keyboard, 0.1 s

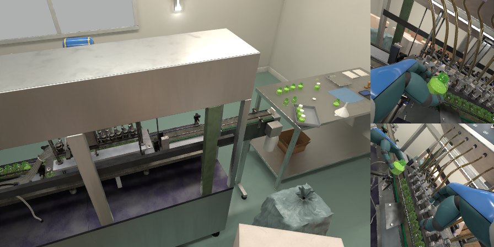R -695 1056 1381, 13 95 -28, 82 -26 -51, 52, tips 15 13 124, 21 80 125, 4 80 125. L -474 1137 1455, -65 34 -68, -72 1 69, 42, tips 15 -16 124, 21 -73 125, 4 -73 125. Base. Camera 2236, 0 63 77, 100 0 0

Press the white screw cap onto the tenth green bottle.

R> a4 s2 e1 l1 L> d14 r1 w4 q2 x15
